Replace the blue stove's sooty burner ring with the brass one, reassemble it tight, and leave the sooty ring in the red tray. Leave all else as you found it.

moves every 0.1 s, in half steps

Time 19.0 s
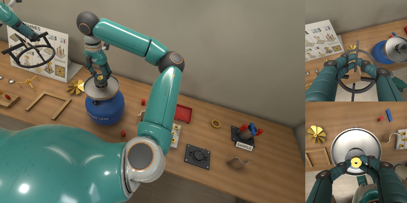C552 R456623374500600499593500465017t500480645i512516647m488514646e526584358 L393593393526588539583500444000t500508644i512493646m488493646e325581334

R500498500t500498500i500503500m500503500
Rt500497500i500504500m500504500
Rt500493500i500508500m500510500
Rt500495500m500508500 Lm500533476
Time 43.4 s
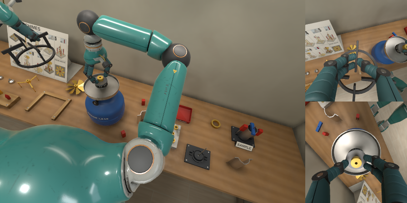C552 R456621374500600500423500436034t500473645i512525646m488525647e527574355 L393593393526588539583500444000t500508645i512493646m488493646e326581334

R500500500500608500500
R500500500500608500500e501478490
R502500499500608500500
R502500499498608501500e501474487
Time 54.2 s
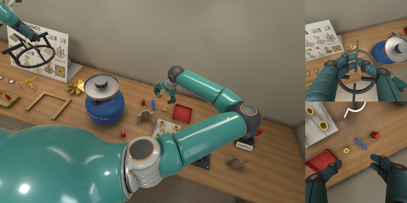C552 R533660386495596528424478561069t500457646i512542647m488543647e581592313 L393593393526588539583500444000t500508645i512493646m488493646e326581334

R451406487535506510500
R444412487534506509500
R436416487530504509500
R433418484523502506500
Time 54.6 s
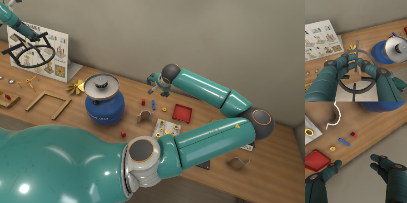C552 R521640384491586551428459556069t500456646i512542647m488543647e582587305 L393593393526588539583500444000t500508645i512493646m488493646e325581334

R432420487
R430420488500500500500e476480551
R428420492486498497500e458470575
R428424492477494494500
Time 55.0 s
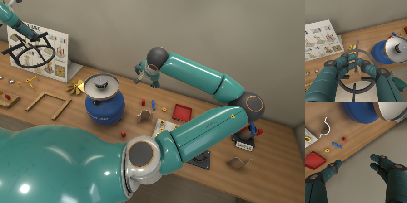C552 R505623382491587548427461557069t500456646i512542647m488543647e577582315 L393593393526588539583500444000t500508645i512493646m488493646e326582334

R420440490471492492500
R413456487471494492500
R406476487471494492500
R399490484471494492500e402474580
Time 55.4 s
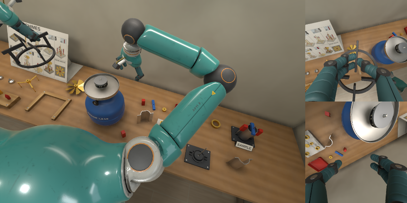C552 R486615379494596527422478559069t500456646i512542647m488543647e561576336 L393593393526588539583500444000t500508645i512493646m488493646e326581334

R395502485471494492500e397478572
R395504485473494491500
R400506486474496493500
R410506487478496495500
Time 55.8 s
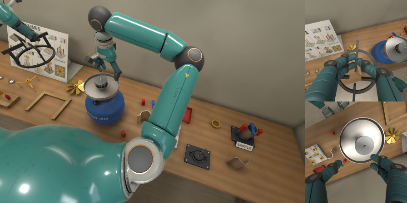C552 R464616375499600507420495559069t500456646i512542647m488543647e537573350 L393593393526588539583500444000t500508645i512493646m488493646e326581334

R435504492483496496500
R461502495489498498500
R482500498
hold
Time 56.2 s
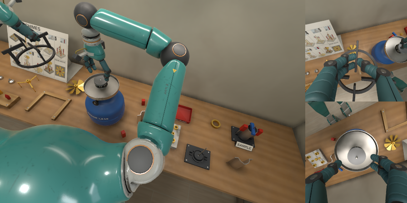C552 R456616374501600500419501558069t500456646i512542647m488543647e526573354 L393593393526588539583500444000t500508645i512493646m488493646e326581334

hold
R502500499
R500502500
R500514500t500504500i500497500m500497500
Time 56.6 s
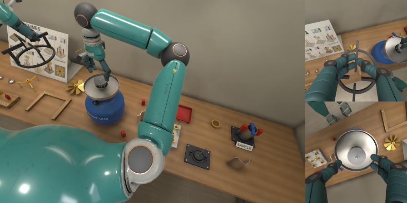C552 R456616374500600500419500558069t500457646i512542647m488543647e526573354 L393593393526588539583500444000t500508645i512493646m488493646e326581334

R499528498t500502500i500498500m500498500
R499536498t500505499i500496499m500496499e505514504
R500538500i500497500m500497500e505514504
R500532500t500505500i500495500m500495500e504510502
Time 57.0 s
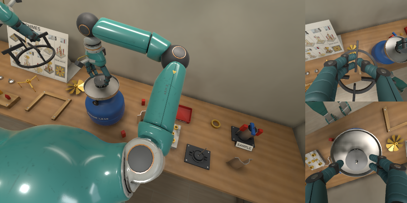C552 R456624374500600500419500558060t500461645i512538647m488539646e527576355 L393593393526588539583500444000t500508645i512493646m488493646e326581334

R500522500t500505500i500495500m500495500
R500512500t500505500i500495500m500495500
Rt500501500i500495500m500495500
Ri500499500m500495500
Rt500505499i500497499m500497499
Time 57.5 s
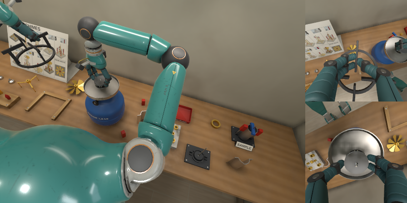C552 R456626374500600500419500558053t500464646i512534647m488534647e528577356 L393593393526588539583500444000t500508645i512493646m488493646e326582334

Rt500511498i500494499m500495499
Rt500515497i500490499m500491499
Ri500490498
Rt500514497i500489498m500489498
R500498500
R500490500
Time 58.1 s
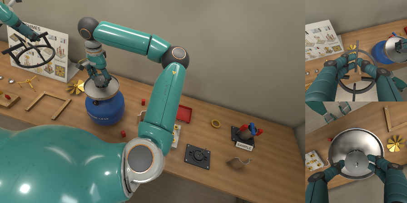C552 R456626374500600500419500558050t500466645i512533646m488534646e528577356 L393593393526588539583500444000t500508645i512493646m488493646e326582334

R500482500
R499474498
R499468498
R500464500
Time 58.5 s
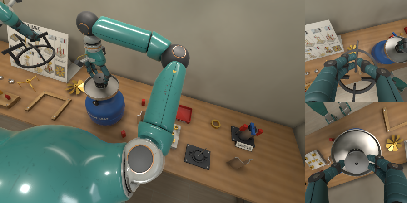C552 R456621374500600500419500558050t500466645i512533646m488534646e527575355 L393593393526588539583500444000t500508645i512493646m488493646e326582334

R503462501
R516460502504504502500
R534460504508510505500
R562476507514518510500
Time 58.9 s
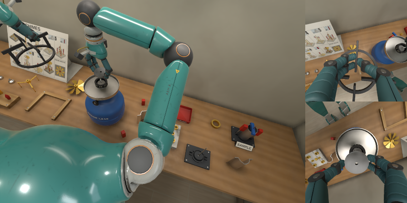C552 R459613375499600503421497561050t500466645i512533646m488534646e530572353 L393593393526588539583500444000t500508645i512493646m488493646e326582334

R586494508519524511500
R599504509522528512500e611508447
R596506509523528514500e607510437
R595508510521528515500e600514430
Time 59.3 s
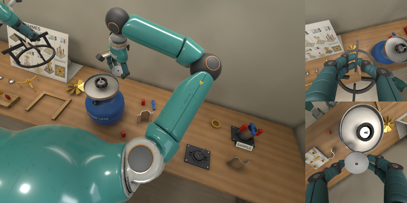C552 R479613377492598520435479573050t500466645i512533646m488534646e552573342 L393593393526588539583500444000t500508645i512493646m488493646e326581334

R593512511520528513500e592518426
R590518510522528512500
R584528508522528512500
R578542506522528512500
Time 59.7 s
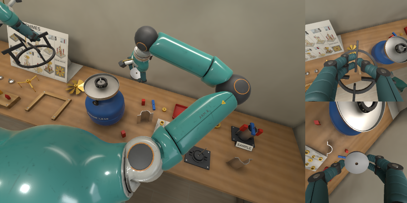C552 R498617380489592538454461580050t500466645i512533646m488533646e570578325 L393593393526588539583500444000t500508645i512493646m488493646e326582334

R574550507520528513500
R571558506519526514500
R566564507515526512500
R564564506508528509500
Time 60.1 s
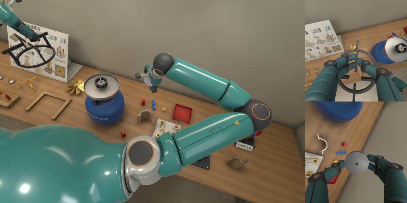C552 R514630382490584553475446581050t500466645i512533646m488533646e581583308 L393593393526588539583500444000t500508645i512493646m488493646e326582334

R560560508500526507500
R560558508489524505500
R559556510481524503500
R558556508474526505500
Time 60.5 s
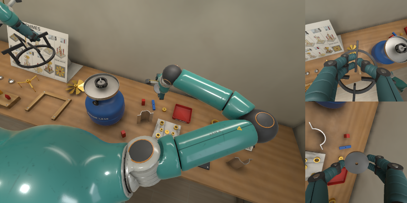C552 R525641383495586551491449586050t500466645i512533646m488533646e583586303 L393593393526588539583500444000t500508645i512493646m488493646e326582334

R555556507472524504500
R550558508471524502500
R546560508469524501500e493514533
R540564507469524504500e489514538
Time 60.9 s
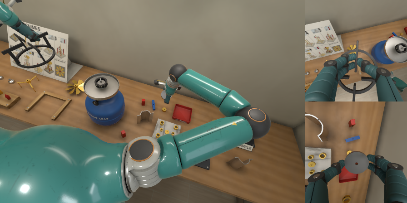C552 R538656384501596529511471595050t500466645i512533646m488533646e582589308 L393593393526588539583500444000t500508645i512493646m488493646e326581334

R536566508469524504500
R532570505471522502500
R528570506472522501500
R520554506479518501500
